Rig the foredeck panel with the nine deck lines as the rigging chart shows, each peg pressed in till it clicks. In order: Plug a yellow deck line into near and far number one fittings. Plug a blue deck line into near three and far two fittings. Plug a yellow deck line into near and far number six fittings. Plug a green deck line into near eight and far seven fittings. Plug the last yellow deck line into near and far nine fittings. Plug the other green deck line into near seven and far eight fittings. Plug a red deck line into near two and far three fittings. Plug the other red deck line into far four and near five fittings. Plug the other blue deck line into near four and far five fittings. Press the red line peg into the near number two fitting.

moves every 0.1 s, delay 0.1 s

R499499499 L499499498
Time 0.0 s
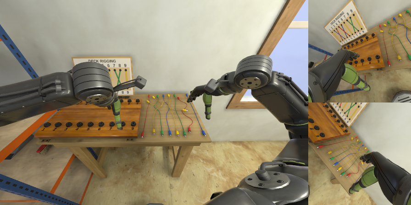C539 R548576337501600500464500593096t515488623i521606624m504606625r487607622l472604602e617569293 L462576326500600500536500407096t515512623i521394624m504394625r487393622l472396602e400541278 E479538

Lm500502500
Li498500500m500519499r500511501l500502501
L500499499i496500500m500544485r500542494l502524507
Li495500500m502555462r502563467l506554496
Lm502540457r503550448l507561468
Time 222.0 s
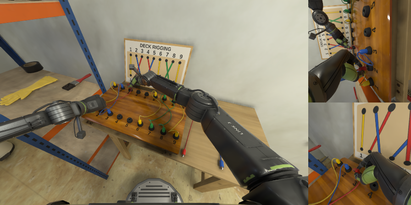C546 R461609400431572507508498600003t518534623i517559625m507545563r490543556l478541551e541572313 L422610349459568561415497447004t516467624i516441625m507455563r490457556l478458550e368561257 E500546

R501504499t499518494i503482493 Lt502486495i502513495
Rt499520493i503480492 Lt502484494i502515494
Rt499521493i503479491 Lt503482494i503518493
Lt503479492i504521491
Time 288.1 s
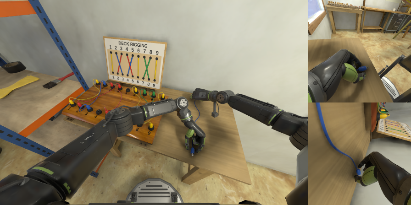C546 R577628387522570568405500531013t514527624i515567625m506543574r490540566l478539559e616573282 L545630298479573435405500531013t516473625i516433626m506456574r490460566l479461559e466586307 E500546

Rt501504500i500496500 Lt499495500i500506500
Rt501504500i501496500 Lt499495500i500506500
Rt501504500i501496500 Lt499495500i500507500
Rt500504500i500496500 Lt499499499i500503499
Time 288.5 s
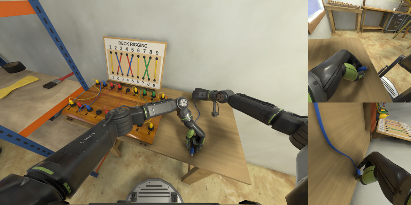C547 R577628387522571567405500531007t515531624i515563625m506543574r490540566l478539559e615573282 L545630298479573435405500531005t516468625i515439626m506456574r490460566l479461559e466586307 E500546

Rt500504500i500495500 Lt500490497i502511496m500500499r500500499l500500499
Rt500499500i500499500 Lt502481493i504519492m500500497r500500497l500500497
Rt501508497i501491497m500500499r500500499 L499499499i503517493
R499498499t502517494i503483494m500500497r500500497l501501498 L499498499t501488496i501510496m500500497r500500497l501500497
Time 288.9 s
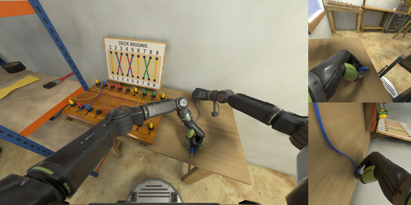C547 R577628387522571567405500531005t515533625i515562626m506543574r490540566l478539559e615573282 L545630298479573435405499531003t516467624i517442626m506456572r490460564l479461557e466586307 E500546

R499493497499500501500t503524491i504478491 L500493499502499500500m500500497r500500497
R497486494498501503500t502515495i503485494m500500497r500500497l501501497 L499487499503498500500m500500497r500500497l501499498
R493476492496503505500t501509497i502491497m500500497r500500497 L496477500506498500500t501489497m500500497r500500497l500500498
R488468490494505506500m500500497r500500497l500500498 L491470503509496501500e480477513
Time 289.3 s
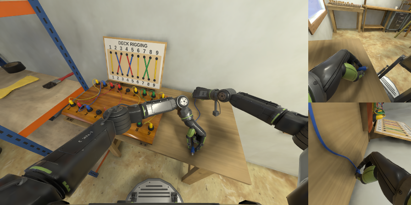C547 R576625385520573565405498532002t515535624i516560625m506543571r490540563l479540556e616572281 L544627298479575437404498529003t516466624i516441625m506456569r490460561l479460555e464584308 E500546

R482461491492507508500i501491497m500500497r500500497l500500498 L484464506512495502500m500500497r500499497l500500498e473469515
R475459493491508510500m500500497r500500497l500500498 L476463509513494502500e467466514
R468460496490509512500 L468464511514493502500t501488496i502512496m500500497r500499498l500499498
R464463498489509512500m500500497r500501497l500501498e490484515 L462467513515493503500t501485495i502514495m500500497r500499498
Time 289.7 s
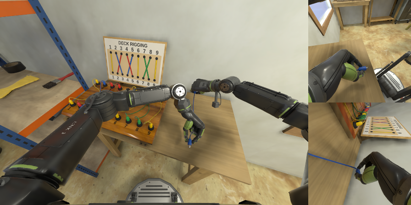C547 R568609382516583554410490543003t515534624i516560625m507544567r490540559l479540554e617565281 L537612302482585450402491520003t516467624i516441625m507456566r490459558l479460552e452572314 E500546

R462464499489509512500e486484519 L460468514516493503500t502483494i503517494m500499498l500499499
R462464499489509512500e484486520 L460469514516493502500t502481493i503519493m500499498r499499499l500499499
R462465499489509513500m500501498r500501499l500501499e483486520 L459469513516493503500t503479492i504521491r499498499
R463466499489509513500 L459470513515493503500t503477491i504523490l500499500
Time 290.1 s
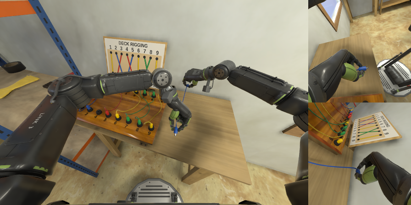C547 R551595381505592538419482556003t515534624i516560625m507544565r490541557l478541552e612558288 L520599309483594470401485506003t516466624i516441625m507455563r490458556l478459551e433557315 E500546

R462470501490509512500 L459473514515494503500
R461478502490508511500r499501499l500500499 L457479514515494503500t504477491i500524489
R460486504491508511500 L454486514514494502500t505477491i504523490
R460492505491508511500 L453492515513494502500
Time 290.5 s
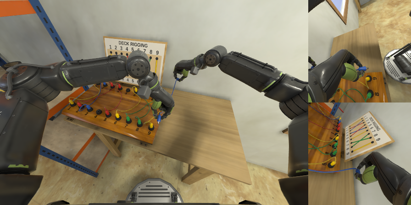C547 R535584382492597523431477569003t515534624i516560625m507545563r490542556l478542551e604554296 L502589317482598491402481492003t515466624i517441625m507455562r490457556l478458551e416546311 E500546

R459498506491507510500 L452497515513494503500e460493477
R459501506492507509500 L451499515513495503500
R459503506492507509500e471500516 L451501515513495502500t503480492i504519492
R459503506492507510500e469501516 L451501515512495502500t503478491i504521491
